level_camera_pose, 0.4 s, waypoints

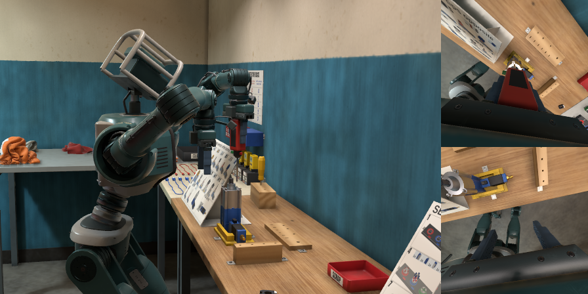R -45 289 1566, 1 100 1, 25 1 -97, 76. L 62 223 1760, 0 100 0, 65 0 -76, 42. Base. Camera 548, 0 14 99, 100 -2 0
R489572641501600501525501403076 L516556690500600500565500424042 B500500500

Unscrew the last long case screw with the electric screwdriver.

R489572641500600501525501403076 L515562691500600500564500424032
